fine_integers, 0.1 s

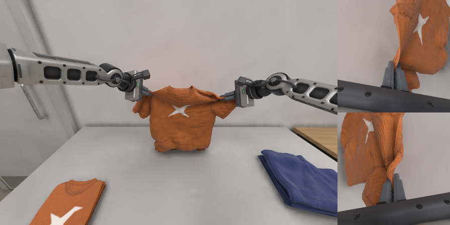R 684 -256 1164, 71 51 -49, 57 -2 82, 3. L 687 93 1188, 73 -44 -52, -57 2 -82, 3. Base. Head 0 27. Camera 132 0 1369, 89 0 -45, 0 -100 0
68430,-25619,116449,15059,19712,13905,310,68671,9311,118790,-15077,19481,-12875,294,0,0,0,-8,4706

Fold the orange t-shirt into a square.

66330,-25584,114418,15057,19722,13921,587,66371,9443,116592,-15092,19501,-12867,571,11,1,0,-8,4696
